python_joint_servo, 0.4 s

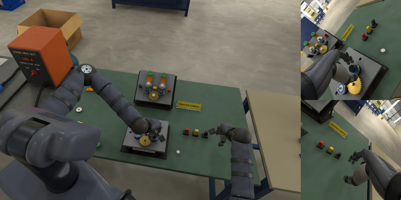R joints 49 50 -36 90 62 -71 3, 621 -324 132, 0 0 -100, 94 34 0, 48, tips 15 15 124, 24 78 126, 6 78 125, -10 40 65, -21 39 59. L joints 99 12 -112 113 52 -76 109, 474 -31 103, 0 0 -100, -100 4 0, 40, tips 17 -20 125, 24 -74 126, 6 -77 125, -10 -41 63, -22 -40 56. Torso joints 722. Base. Camera 12 -259 938, 58 33 -74, 53 -85 4
right.servo_j([0.850, 0.879, -0.623, 1.565, 1.080, -1.238, 0.048])
right.gripper.move(0.048)
right.move_thumb(0.015, 0.015, 0.124)
right.move_index(0.024, 0.078, 0.126)
right.move_middle(0.006, 0.078, 0.125)
right.move_ring(-0.010, 0.040, 0.065)
right.move_little(-0.021, 0.039, 0.059)
left.servo_j([1.720, 0.215, -1.955, 1.968, 0.909, -1.335, 1.897])
left.gripper.move(0.040)
left.move_thumb(0.017, -0.020, 0.125)
left.move_index(0.024, -0.074, 0.126)
left.move_middle(0.006, -0.077, 0.125)
left.move_ring(-0.010, -0.041, 0.063)
left.move_little(-0.022, -0.040, 0.056)
torso.move(0.722)
base.move(0.000, 0.000, 0.000)

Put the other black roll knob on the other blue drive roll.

right.servo_j([0.853, 0.878, -0.624, 1.568, 1.078, -1.242, 0.051])
right.move_index(0.023, 0.079, 0.125)
left.servo_j([1.785, 0.281, -1.934, 2.018, 0.968, -1.341, 1.873])
left.gripper.move(0.039)
left.move_thumb(0.016, -0.020, 0.125)
left.move_index(0.024, -0.073, 0.126)
left.move_middle(0.006, -0.074, 0.125)
left.move_ring(-0.010, -0.041, 0.066)
left.move_little(-0.022, -0.040, 0.058)
torso.move(0.721)
